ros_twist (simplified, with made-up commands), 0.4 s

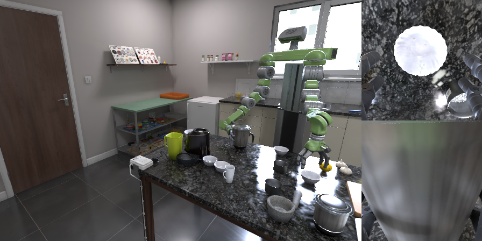R 520 -25 91, 17 98 -10, 99 -17 0, 115, tips 18 -65 147, 18 66 148, -18 63 147, -18 -62 147. L 521 504 104, 0 0 -100, 89 -45 0, 106, tips 18 61 147, 18 -60 147, -18 -61 147, -18 61 147. Base. Camera 1585 983 628, -45 -85 -27, -88 47 -1

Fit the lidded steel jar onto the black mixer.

right_twist: {linear: {x: 0.000, y: -0.001, z: 0.042}, angular: {x: 0.00, y: 0.00, z: 0.00}}
right_gripper: {position: 0.100}
right_thumb: {thumb_x: 0.000, thumb_y: 0.000, thumb_z: 0.000}
right_index: {index_x: 0.000, index_y: 0.000, index_z: 0.000}
right_middle: {middle_x: 0.000, middle_y: 0.000, middle_z: 0.000}
right_ring: {ring_x: 0.000, ring_y: 0.000, ring_z: 0.000}
left_twist: {linear: {x: 0.000, y: 0.000, z: 0.000}, angular: {x: 0.00, y: 0.00, z: 0.00}}
left_gripper: {position: 0.107}
left_thumb: {thumb_x: 0.000, thumb_y: 0.000, thumb_z: 0.000}
left_index: {index_x: 0.000, index_y: 0.000, index_z: 0.000}
left_middle: {middle_x: 0.000, middle_y: 0.000, middle_z: 0.000}
left_ring: {ring_x: 0.000, ring_y: 0.000, ring_z: 0.000}
cmd_vel: {linear: {x: 0.000, y: 0.000}, angular: {z: 0.000}}
